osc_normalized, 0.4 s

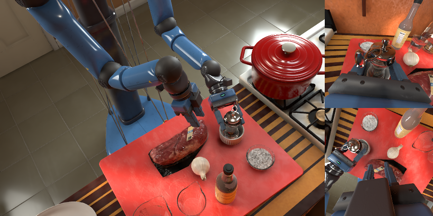R 615 5 222, 29 18 -94, 52 -85 0, 32. L 650 134 99, 89 -30 -34, -31 -95 0, 61. Camera 1044 -306 1046, -53 24 -81, 57 81 -12

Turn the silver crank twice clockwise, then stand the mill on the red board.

[-0.003, 0.046, -0.005, 0.000, 0.000, 0.000, 0.31, 0.001, -0.005, -0.005, -0.007, -0.025, 0.000, -0.47]
